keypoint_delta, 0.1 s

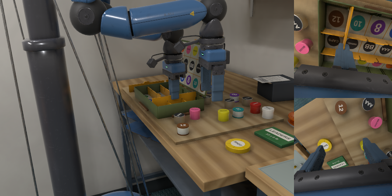R 169 239 767, 0 100 0, -9 0 100, 94. L 80 310 971, 0 100 0, -32 0 95, 2. Base. Camera 376, -2 31 95, 100 6 0

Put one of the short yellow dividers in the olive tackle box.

R500500500 L500512501501501494498501503 B500500500
